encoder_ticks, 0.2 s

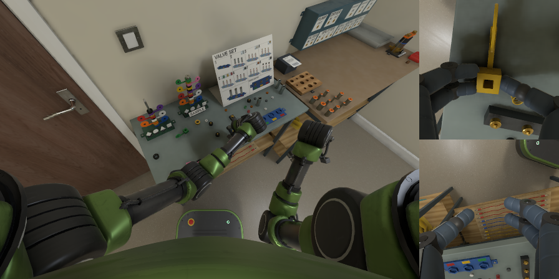R joints 20 -3 137 -29 -102 -147, 384 -391 914, 0 0 -100, -38 93 0, 38, tips 0 -28 145, 12 27 147, -12 27 147. L joints -45 33 63 -40 -93 -96, 542 -146 786, 0 0 -100, 74 67 0, 21, tips 0 19 128, 12 -19 130, -12 -19 130. Torso joints 562. Base. Head 0 60. Camera 100 -2 1551, 50 0 -87, 0 -100 0
2280,2019,3601,1717,883,373,38,0,-28,145,12,27,147,-12,27,147,1531,2425,2765,1591,990,954,21,0,19,128,12,-19,130,-12,-19,130,562,0,0,2048,2047,2731

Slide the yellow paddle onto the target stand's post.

2279,2019,3602,1716,883,374,38,0,-28,145,12,27,147,-12,27,147,1560,2397,2866,1600,991,838,6,0,10,124,12,-13,128,-12,-12,127,562,0,0,2048,2047,2730
